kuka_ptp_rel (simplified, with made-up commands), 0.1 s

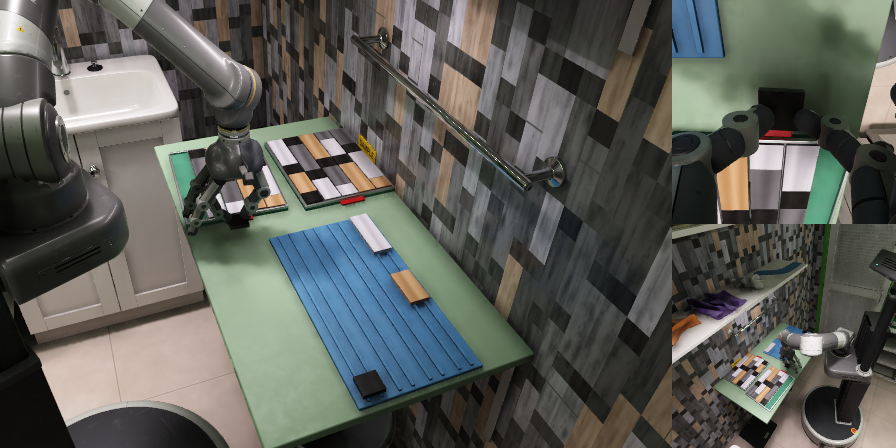R joints -60 59 -70 134 58 68 123, 424 0 64, -5 2 -100, -91 42 5, 17, tips 0 -21 176, 30 95 176, 0 19 178, -30 95 176. Torso joints 824. Base. Camera -162 -827 818, 58 53 -62, 70 -72 3

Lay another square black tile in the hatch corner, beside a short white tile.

PTP_REL {A1 -3.69, A2 0.41, A3 -0.26, A4 0.45, A5 -0.04, A6 0.93, A7 2.97}
GRIP(2.2)
